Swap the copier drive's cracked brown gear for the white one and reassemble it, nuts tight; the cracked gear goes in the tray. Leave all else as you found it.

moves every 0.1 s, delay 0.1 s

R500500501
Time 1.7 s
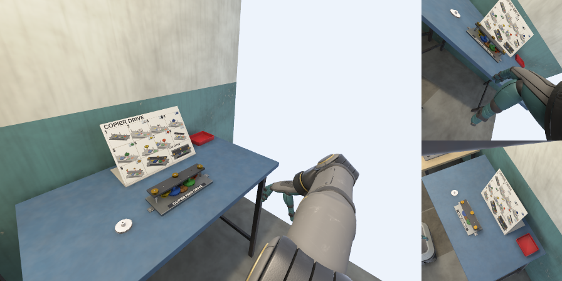C526 R550610355500600500438500579081t513490603i518589604m503590605e520557276 E462527

R500497501
R500490501e500491500
R499482500e500482499
R499477500e500475500
R499479500e500477500
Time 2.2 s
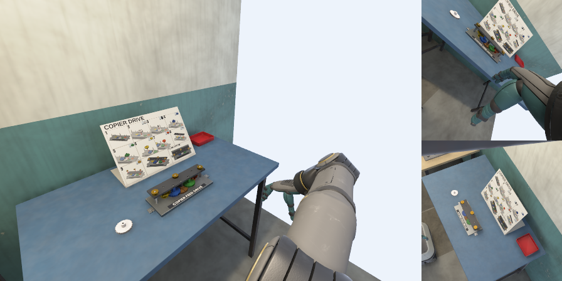C526 R550610355500600500438500579081t513490603i518589604m503590605e520557276 E462527

R500487501e500485500
hold
hold
hold
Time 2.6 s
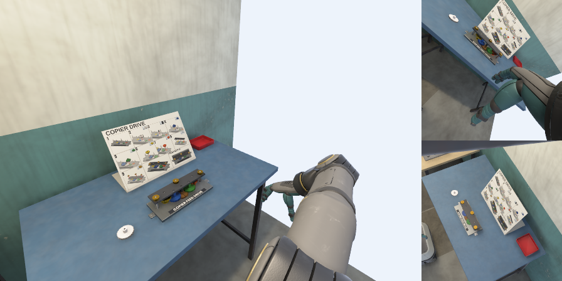C526 R550610355500600500438500579081t513490603i518589604m503590605e520557276 E462527

R499499501
B502495501
B505485504
B509472507
B514460509
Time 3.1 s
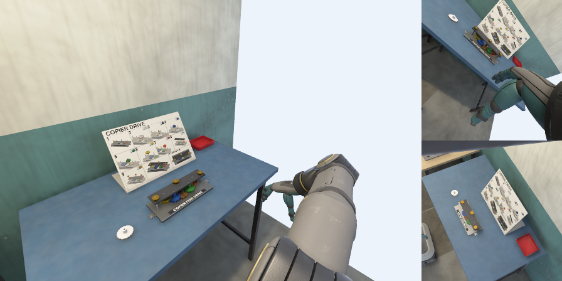C526 R550610355500600500438500579081t513490603i518589604m503590605e521557276 E462527

B517451512
B520443514
B522437515
B524434516
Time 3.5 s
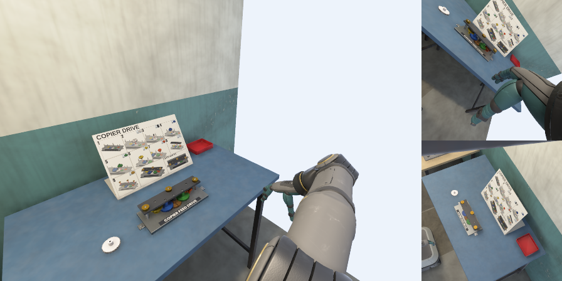C526 R550610355500600500438500579081t513490603i518589604m503590605e520557276 E462527

B524434516
B523436516
B521440515
B518446513
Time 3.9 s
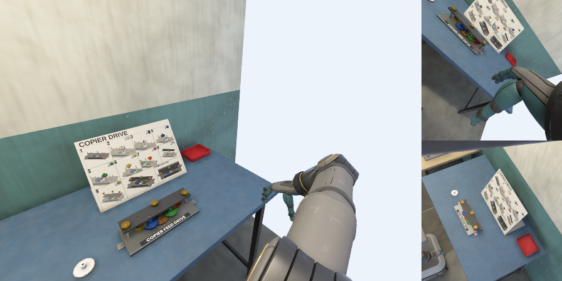C526 R550610355500600500438500579081t513490603i518589604m503590605e520557275 E462527

B515455511
B511466508
B508478505
hold
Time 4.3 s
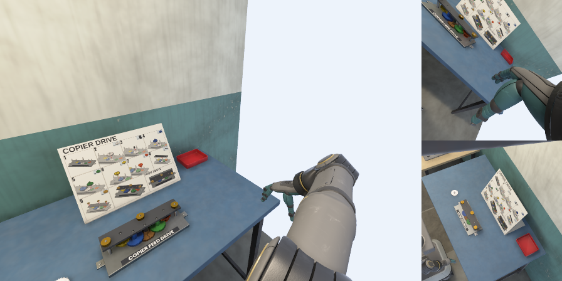C527 R550611355500600500438500579081t513490603i518589604m503590605e519557275 E462527

hold
hold
hold
hold
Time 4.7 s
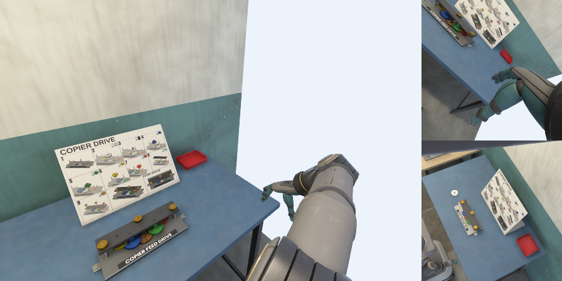C526 R550610355500600500438500579081t513490603i518589604m503590605e520557276 E462527

E502502
E519513
E548533
E580555
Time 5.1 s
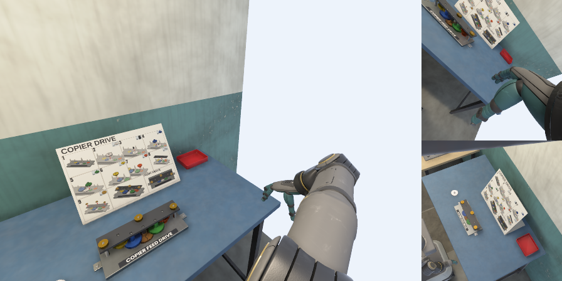C527 R551610354500600500439500579081t513490603i518589604m503590605e520557275 E462527

E600569
E599569
E575552
hold
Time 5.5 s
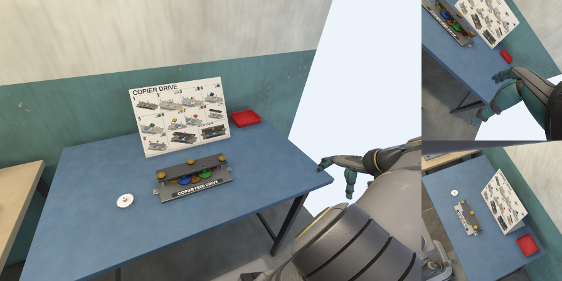C540 R590605331500600500469500595081t513490603i518589604m503590605e535552267 E482541

hold
hold
hold
hold
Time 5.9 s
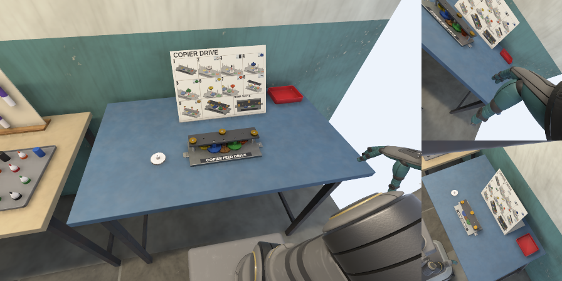C546 R605603317500600500484500599081t513490603i518589604m503590605e540550262 E491547

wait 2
R499500503
R496501509498500500500
R489503521494501501500
R479505536490501501500
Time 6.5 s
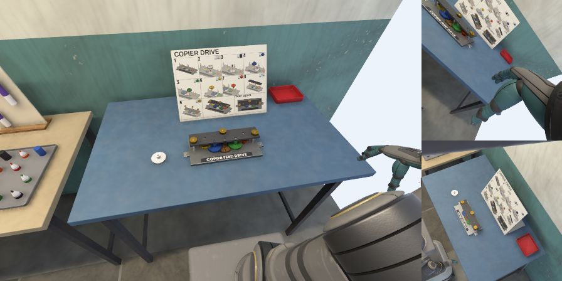C547 R604603318500600499484501599081t513490603i518589604m503590605e540550262 E491547

R467507551487502500500
R454509564486502498500
R439510574486503496500
R422510581489504494500
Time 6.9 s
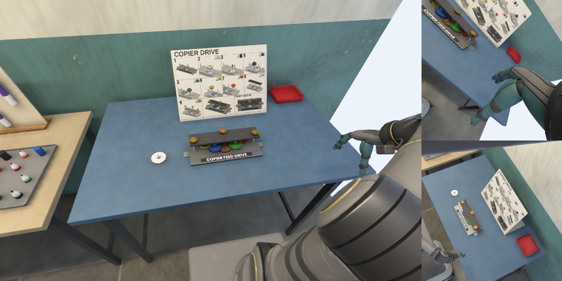C547 R593606334500599484486515598081t513490603i518589604m503590605e540550266 E491547

R405510583493504492500
R388509580499503491500
R373508572504501492500
R361506559509499496500
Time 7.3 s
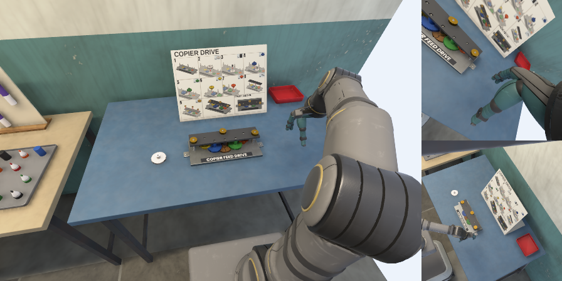C547 R563609360509597476492525597081t513490603i518589604m503590605e537550273 E491547

R355504544513497500500
R356502526514495504500
R365501511514494507500
R382500498512494509500
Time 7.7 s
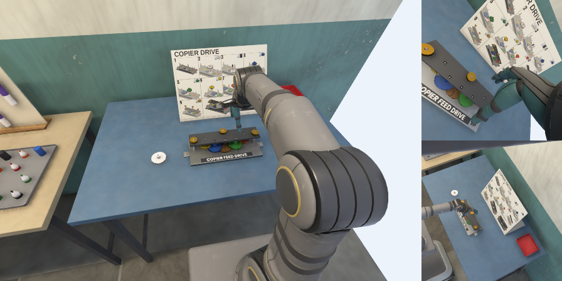C547 R516610375511599489489512599081t513490603i518589604m503590605e531550278 E491547

R405499491509494510500
R433499490506495508500
R462500493
R484500497501499503500
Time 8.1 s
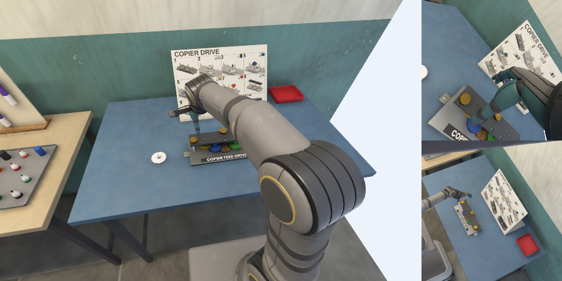C547 R485610373502600499482501598081t513490603i518589604m503590605e527551279 E491547

hold
hold
hold
hold
hold
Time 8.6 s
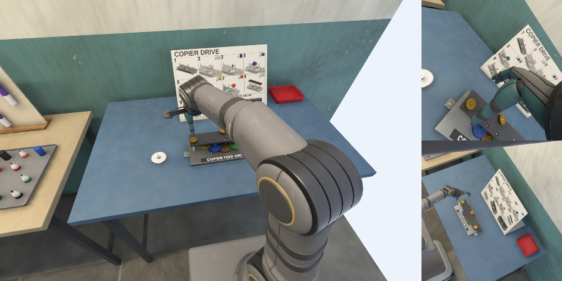C547 R483610373500600500481500598081t513490603i518589604m503590605e526551279 E491547

hold
R502499501
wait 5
Ri501500500
Rm501500500
Ri502500500m502500500
hold
